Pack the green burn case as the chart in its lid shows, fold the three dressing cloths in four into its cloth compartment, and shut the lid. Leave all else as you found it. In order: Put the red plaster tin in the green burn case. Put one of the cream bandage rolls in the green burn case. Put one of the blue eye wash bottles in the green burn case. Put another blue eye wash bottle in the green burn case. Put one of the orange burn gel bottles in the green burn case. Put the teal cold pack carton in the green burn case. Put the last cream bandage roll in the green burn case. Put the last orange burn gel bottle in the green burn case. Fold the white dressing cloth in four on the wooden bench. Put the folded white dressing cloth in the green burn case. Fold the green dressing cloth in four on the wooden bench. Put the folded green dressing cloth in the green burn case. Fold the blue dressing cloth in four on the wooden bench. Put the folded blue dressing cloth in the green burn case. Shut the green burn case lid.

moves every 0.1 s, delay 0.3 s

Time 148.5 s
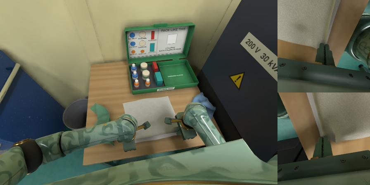C556 R550661297496600499482500598002e581610232 L490661285503600501517500401002e419599262 E489556

R498483514e487504515 L498482514500500499500
R497484516 L497484515
R497485518500500501500 L497485517500500499500
R497487518 L497487518501500499500
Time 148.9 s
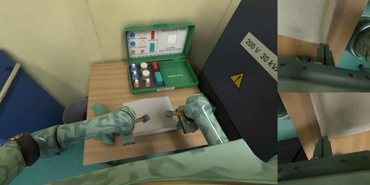C556 R549654301495600499482500598002e579611236 L489653290505600501517500401002e418596266 E489556

R497489519 L497488519501500499500
R497491519500500501500e501499524 L496490519500499499500
R496493520e510497526 L496493520500500498500
R497497521500499501500e514494527 L496497521
